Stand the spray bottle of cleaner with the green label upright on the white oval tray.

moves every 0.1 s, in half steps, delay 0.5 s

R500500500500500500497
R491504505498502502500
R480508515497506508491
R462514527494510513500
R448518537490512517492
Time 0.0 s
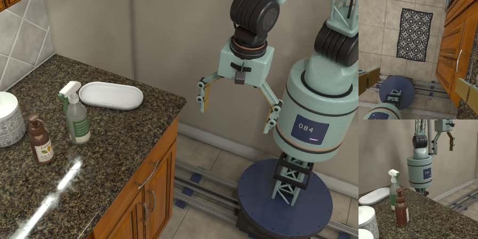C543 R550694459500600500409500542176e615532520

R435524548487516520500
R424526552487520524492
R420528554487520524500
R418528555485520524492
R419528557485520524500
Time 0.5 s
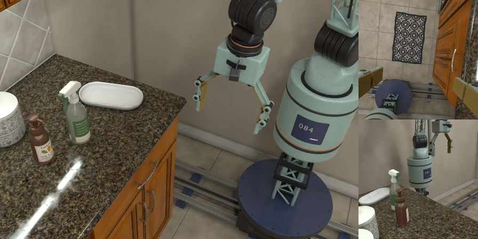C543 R542697464492600496412495548158e614531524

R419528557485520524492
R418530555485520524500
R416528555485518522491
R413526557485516520500
R406524564485516520492
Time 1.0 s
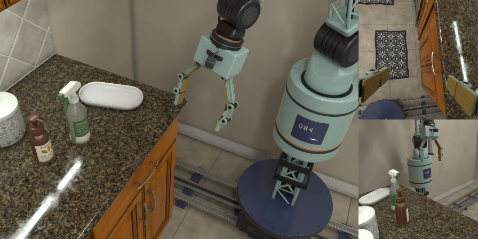C543 R523704477474596485423489563142e609532528

R409526562483518522500
R412528552483518522500
R412530550483518522500
R411530546483516522500
R412532540481514522500
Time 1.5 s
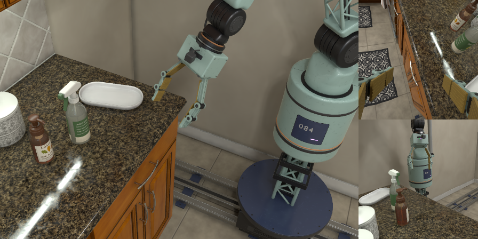C543 R499714493453585477438487577118e591538532

R412532534479512521500
R422532524479510519500
R434528513484508516500
R451518505488506514500
R468512498490502511500
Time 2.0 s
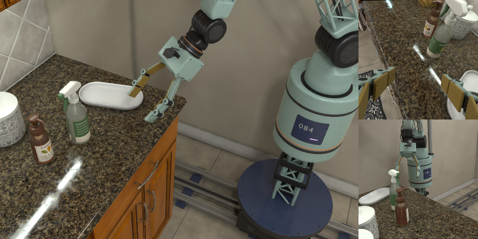C543 R475722505436571471452492587118e566550538

R482508496
hold
hold
hold
R498500500
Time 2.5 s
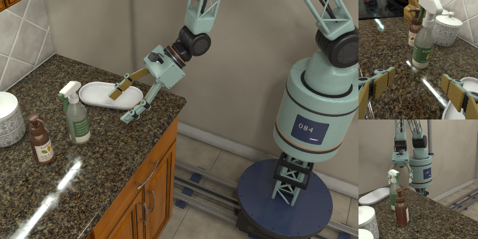C543 R460728508427559465457500590118e547563542

R487506494
R473514488
R454524480
R443526474500502500490
R432524468
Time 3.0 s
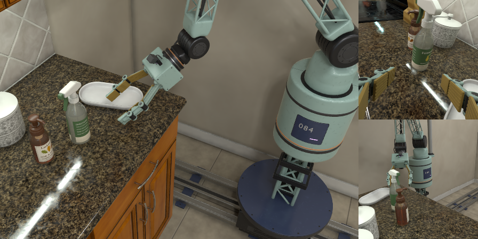C543 R459729508426558465457500590118e546565541

R426522466500500502478
R426518467
R432514468500500500493
R443506474
R454504480
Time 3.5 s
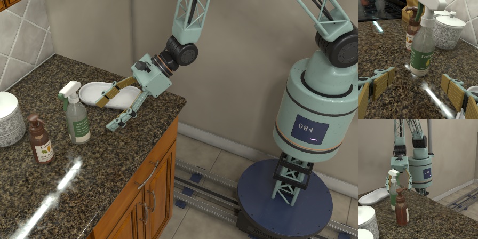C543 R446735502426558465457500590114e539572537

R468502483
R481500489
R490498497
R498500500
hold
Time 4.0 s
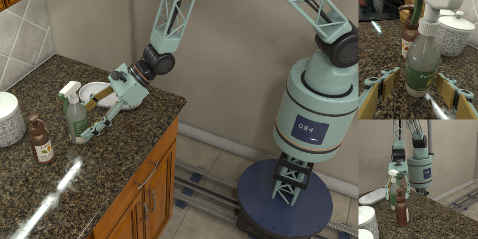C543 R430738495427558465457500590094e534578533

R500500500500500502460
R500500500
hold
hold
hold
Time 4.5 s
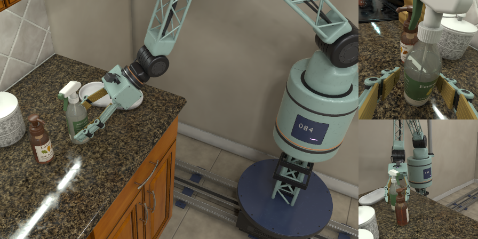C543 R426738493426558465457500590094e532580532

hold
hold
hold
hold
hold
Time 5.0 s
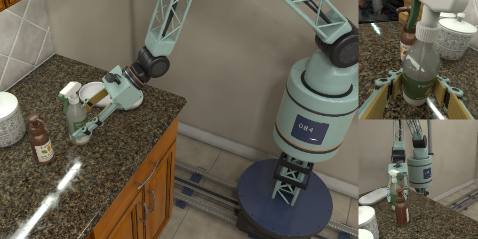C543 R426738493426557465457500590065e532580532

R500488500
R500472500
R500450500
R500434500
R502430500
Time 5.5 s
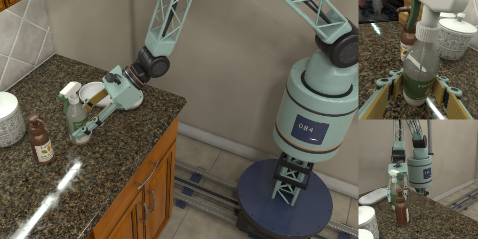C543 R426738493426557465457500590063e532580532

R502434500
R500452500
R500468500
R500484500
R500492502
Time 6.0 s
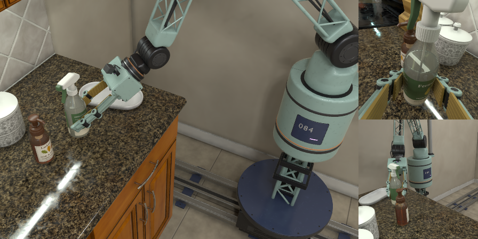C543 R426727493426558465457500590063e538574533

hold
hold
R508498517
R513496538500496500500
R522494560498492500500
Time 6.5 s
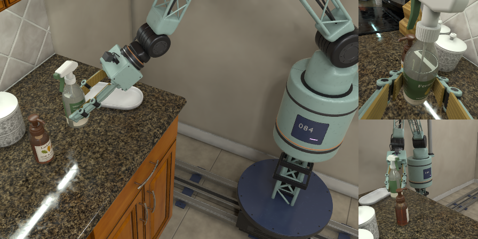C543 R426718493426557465457500590063e545566534

R526498576498488498500
R530498589500486500500
R531498597500486500500
R533500599500484500500
R532502601500484498500
